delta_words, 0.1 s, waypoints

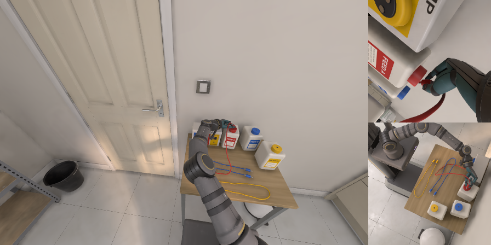R 317 512 606, 96 22 -15, 14 8 99, 2, tips 9 28 103, 13 49 105, 6 37 53. Base. Camera 699, 0 62 78, 100 0 0

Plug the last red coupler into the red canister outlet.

R up 1 tipleft 1 close 2t504500500i500501499m499499506 B500500500
